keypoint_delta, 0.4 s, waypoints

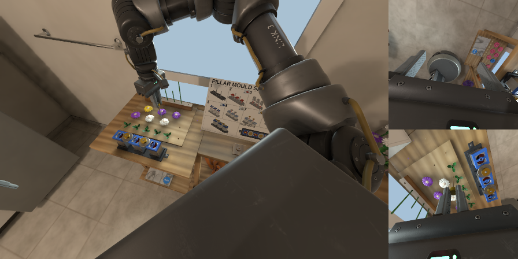R -155 375 412, 0 100 0, -52 0 -86, 12. L -606 446 41, 0 100 0, 24 0 97, 110. Base. Head -34 54. Camera 648, 0 81 59, 100 0 0

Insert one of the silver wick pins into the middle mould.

R399520446495500489507500510 L500500500
